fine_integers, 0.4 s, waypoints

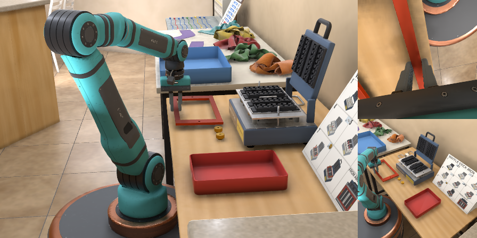R 98 253 30, -1 0 -100, -91 -42 1, 19. Camera 764 -1367 639, -35 87 -35, 93 36 -3
9802,25284,2988,26363,-16907,-110,1865

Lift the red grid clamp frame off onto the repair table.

9770,25281,1476,26473,-16921,15,0
